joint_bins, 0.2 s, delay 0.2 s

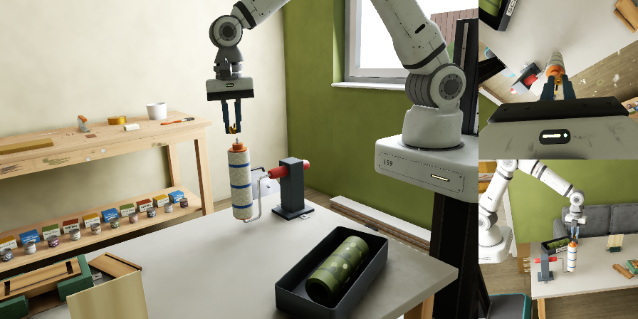R joints 16 28 95 0 57 -82, 591 -152 286, 0 0 -100, 92 -40 0, 16. Torso joints 570. Base. Camera 951 632 467, -41 -86 -29, -89 45 -8

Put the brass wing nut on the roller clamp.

128 127 130 129 126 127 0 128 128 128 128
